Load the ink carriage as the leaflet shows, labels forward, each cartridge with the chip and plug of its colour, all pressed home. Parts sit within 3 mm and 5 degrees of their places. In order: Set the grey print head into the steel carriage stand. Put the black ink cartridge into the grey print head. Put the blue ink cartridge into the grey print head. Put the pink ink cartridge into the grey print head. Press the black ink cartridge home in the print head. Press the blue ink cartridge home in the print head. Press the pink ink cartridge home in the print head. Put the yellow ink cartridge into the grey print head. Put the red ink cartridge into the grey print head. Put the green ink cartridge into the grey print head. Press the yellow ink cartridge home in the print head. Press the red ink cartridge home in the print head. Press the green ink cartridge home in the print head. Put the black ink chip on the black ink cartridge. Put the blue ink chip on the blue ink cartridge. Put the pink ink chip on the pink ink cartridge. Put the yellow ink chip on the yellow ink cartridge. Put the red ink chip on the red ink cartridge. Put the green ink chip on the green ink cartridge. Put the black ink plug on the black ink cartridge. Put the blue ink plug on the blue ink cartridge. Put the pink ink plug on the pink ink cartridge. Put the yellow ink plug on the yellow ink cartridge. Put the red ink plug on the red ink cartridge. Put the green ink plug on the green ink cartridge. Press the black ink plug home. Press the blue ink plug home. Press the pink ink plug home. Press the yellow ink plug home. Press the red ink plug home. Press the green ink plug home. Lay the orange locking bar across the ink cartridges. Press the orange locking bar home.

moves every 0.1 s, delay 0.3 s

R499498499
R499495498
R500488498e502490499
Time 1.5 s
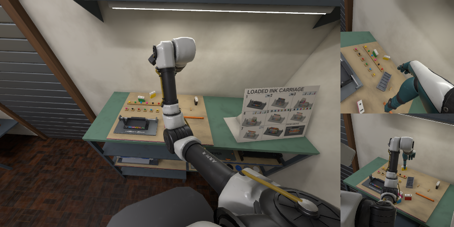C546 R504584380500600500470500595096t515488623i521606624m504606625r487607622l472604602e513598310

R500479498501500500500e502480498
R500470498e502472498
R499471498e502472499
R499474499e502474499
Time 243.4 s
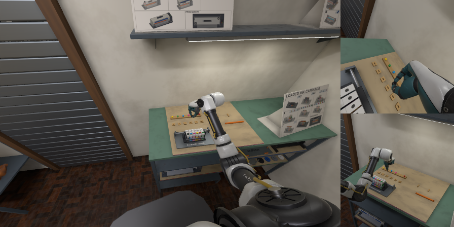C544 R539638383498600505437495577001t516535624i516558625m507545562r490543556l478542551e570623292

R487503471498494501500
R493508486
R497509495
R499506500
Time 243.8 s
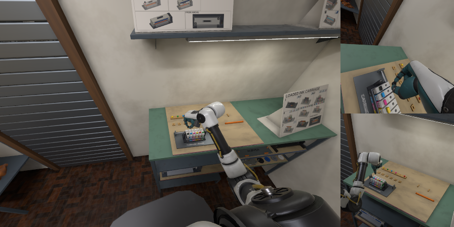C544 R531639364497600504428495569001t516535624i516558625m507545562r490543556l478542551e574628281

hold
hold
hold
hold
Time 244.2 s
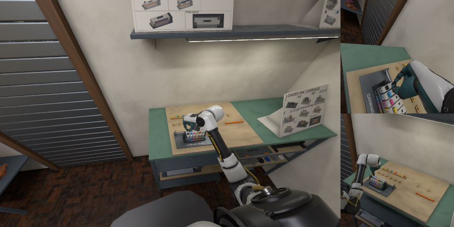C544 R531642363497600503427496569001t516535624i516558625m507545562r490543556l478542551e573629279

hold
R499499500
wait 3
R499499500
R499500501
R500502501
R500503500
R499502499
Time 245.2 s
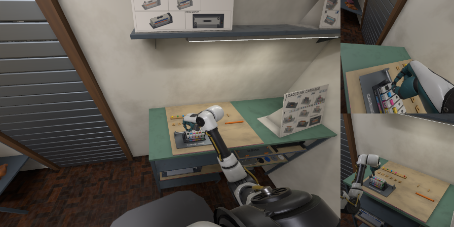C544 R531642363497600503427496569001t516535624i516558625m507545562r490543556l478542551e573629279

R499501499
hold
hold
R499500499
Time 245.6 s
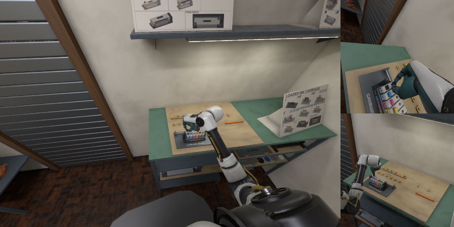C544 R531643363497600503427496569001t516535624i516558625m507545562r490543556l478542551e573629279

hold
Rt501512496i502489496
Rt501515495i503486495
R499501499
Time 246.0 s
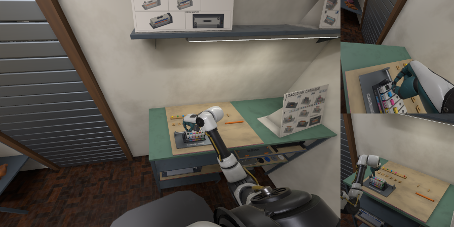C544 R531643363497600503427496569001t516535624i516558625m507545562r490543556l478542551e573629278

R499502499t501515495i502485494
R499504499
R499506499
R500507499
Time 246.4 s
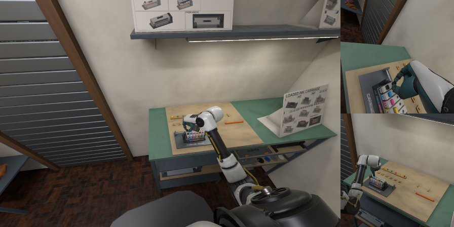C544 R531643363497600503427496569001t515536624i517558625m507545562r490543556l478542551e573629278

R500508499
R500508500
hold
hold
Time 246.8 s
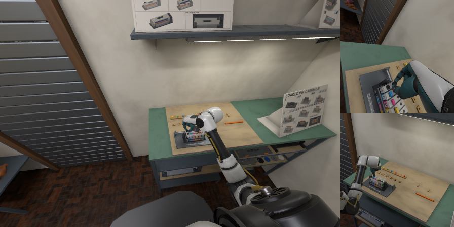C544 R531644364497600504427495568001t515536624i516557625m507545562r490543556l478542551e573630278

R499502499t502511496i502489496
R499500499t501504499i501496499
R499499500t500499500i500501500
R499498499t500499500
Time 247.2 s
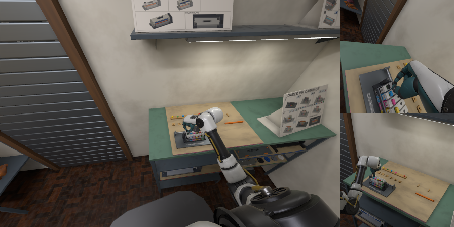C544 R531645364497600504427495569001t515536623i516558625m507545562r490543556l478542551e573630278

R499491500
R499483504
R499482520
R498487537t500499500i500501500m500500502r500498502l500499501
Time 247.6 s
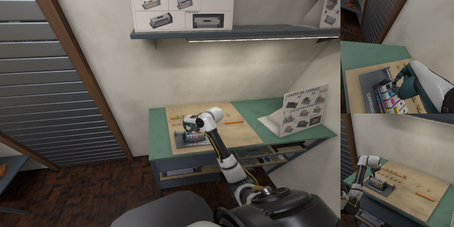C544 R531644363497600503427496569003t515534624i516560625m507545562r490543556l478542551e573629278

R498493555m500499507r500498506l501498505
R498497565t500498501i500502501m500499505r500500505l500499503
R499499565501499500500m500498505r500500503l501499505
R499501559i499501500m500498504r500500502l500500503
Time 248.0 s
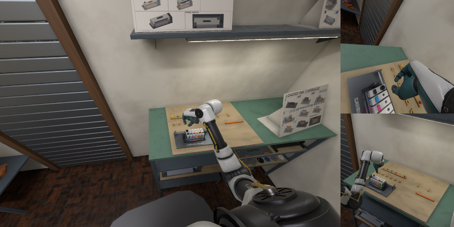C544 R531639377497600503427496568004t515533624i516560625m507544565r490541558l478541553e566625291

R499505550r500500502l500500502
R499515540m500500502r500500502l500500502
R499524531m499501502r500500502
R500528525r500500502
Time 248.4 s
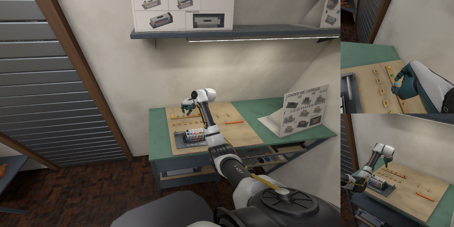C544 R531640402496600502426496568005t515532625i515561625m507542571r490541562l478540557e554613309

R500527518r500500502
R500526509501500499500m500501502l501499501
R500517502r500499501
hold
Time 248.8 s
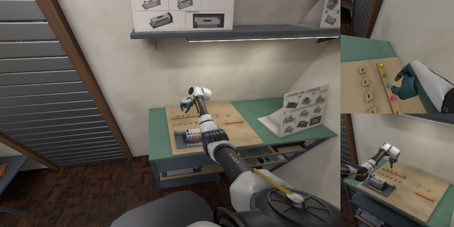C544 R531651413496600502426496568005t515532625i515562625m506543573r490541565l478540559e548603318

R499499499501500500500
hold
hold
hold
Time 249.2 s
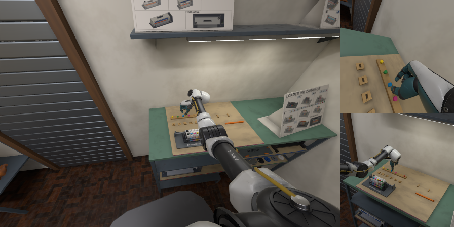C544 R531656414497600503426496567006t515532625i515562625m506543574r490540566l479539560e547601319

hold
hold
R500497497
hold
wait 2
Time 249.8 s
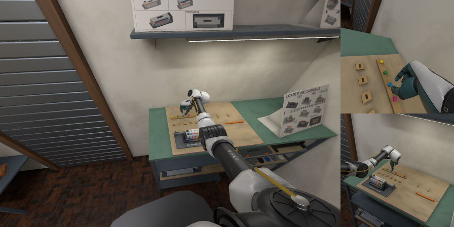C544 R531656414497600503426496567006t515532625i515562625m506543574r490540566l479539560e547601319

R498506497t500498500i500502500
R496512495
R496513495
R498506497
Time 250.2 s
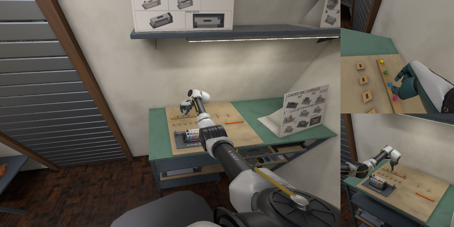C544 R531657414497600503426496567006t515532625i515562625m506543574r490540566l479539560e547602319

R499501498
hold
hold
hold
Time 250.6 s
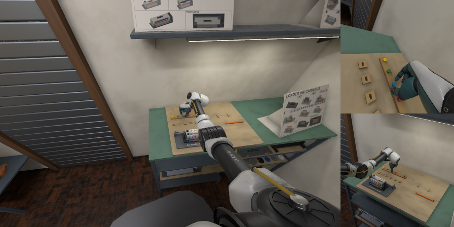C544 R530661413497600503426496567008t515530625i515563625m506544575r490540566l479539560e546602318

R500499498
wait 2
Rt500505500i500496500
hold
Rt500502500i500498500
Rt500507498i500496499m500500499l500500499
Rt500511497i501492498m500500497r500500497l500500497
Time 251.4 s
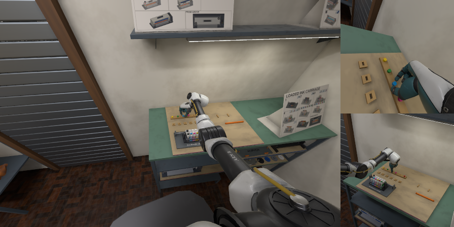C544 R531661413497600503426496567005t515531625i516561625m506544575r490540566l479539560e546602319

Rt501514496i502490497l501500497
Rm500500497r500500497
Ri501491497m500500497r500500497l501501497
R498496499i501491497m500500497
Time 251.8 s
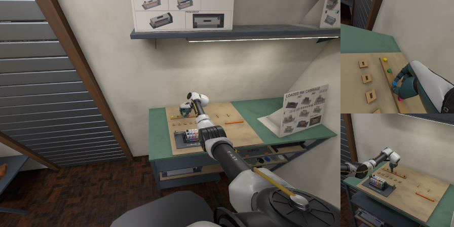C544 R531661413497600503426496567001t515534624i516558625m506544572r490540563l479539557e546602319

R498492499m500500497r500500497
R499479498m500500497r500501497l500500498
R500461496500500500500
R501451490m500500497r500501498l500501498
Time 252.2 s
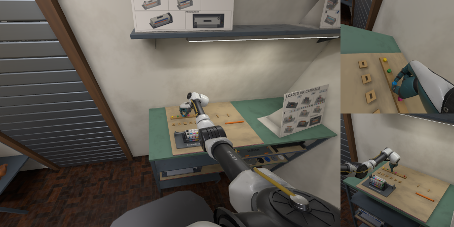C544 R530660413497600503426496567001t515535624i516558625m506544569r490540560l479540554e546602318

R502457480
R503465471m500500497r500501498l500501498
R504476461
R505488452499501501500
